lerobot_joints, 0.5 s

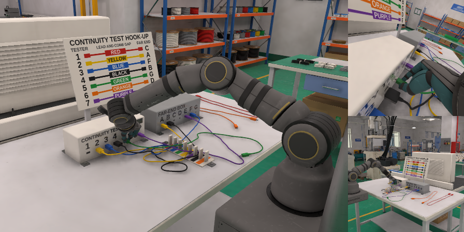R joints -2 61 29 66 102 -69 -29, 645 65 39, 43 2 -90, 5 -100 0, 0, tips 12 31 104, 13 49 106, 5 38 53. Torso joints 513. Base. Camera -137 670 525, 63 -68 -37, -72 -69 3
{"j1.pos": -2.4, "j2.pos": 61.5, "j3.pos": 28.8, "j4.pos": 65.8, "j5.pos": 102.5, "j6.pos": -69.2, "j7.pos": -29.0, "grip.pos": 0, "thumb_x.pos": 11.5, "thumb_y.pos": 30.9, "thumb_z.pos": 103.7, "index_x.pos": 13.1, "index_y.pos": 49.0, "index_z.pos": 105.9, "middle_x.pos": 5.2, "middle_y.pos": 37.5, "middle_z.pos": 53.0, "t1.pos": 513.1, "forward.pos": 0.0, "left.pos": 0.0, "turn_left.pos": 0.0}

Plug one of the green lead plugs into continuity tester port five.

{"j1.pos": -3.7, "j2.pos": 64.9, "j3.pos": 28.8, "j4.pos": 59.2, "j5.pos": 102.6, "j6.pos": -69.8, "j7.pos": -32.0, "grip.pos": 0, "thumb_x.pos": 17.7, "thumb_y.pos": 55.1, "thumb_z.pos": 92.5, "index_x.pos": 18.8, "index_y.pos": 21.0, "index_z.pos": 91.5, "middle_x.pos": 5.2, "middle_y.pos": 37.0, "middle_z.pos": 53.3, "t1.pos": 513.1, "forward.pos": 0.1, "left.pos": 0.0, "turn_left.pos": 0.0}
